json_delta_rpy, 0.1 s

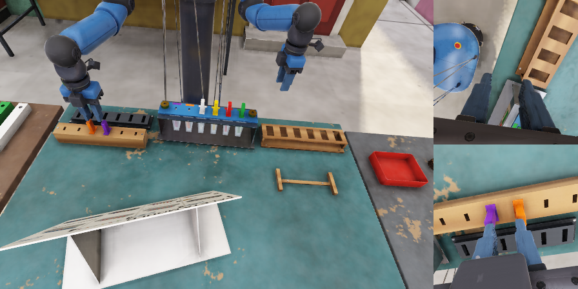R 537 -279 122, 0 1 -100, -1 -100 -1, 27. L 376 340 189, 0 0 -100, 99 16 0, 38. Base. Camera 1072 85 692, -62 5 -78, -3 100 8

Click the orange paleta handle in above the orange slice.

{"right": {"position": {"x": 0.1, "y": -6.2, "z": -1.2}}}
